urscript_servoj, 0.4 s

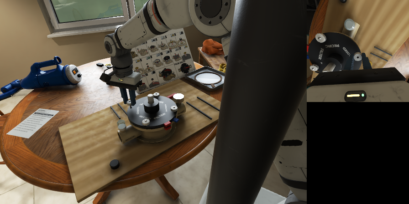R joints -78 31 85 1 64 -110, 183 575 144, -1 1 -100, -14 99 1, 24. Torso joints 355. Base. Camera -214 145 529, 64 51 -57, 56 -82 -10
servoj([-1.3570, 0.5331, 1.4785, 0.0098, 1.1238, -1.9270])
rq_move(199)
set_torso([0.355])
set_base([0.000, 0.000, 0.0000])

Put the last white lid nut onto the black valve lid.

servoj([-1.3570, 0.5378, 1.4851, 0.0099, 1.1132, -1.9266])
rq_move(222)
set_base([0.000, 0.000, 0.0001])
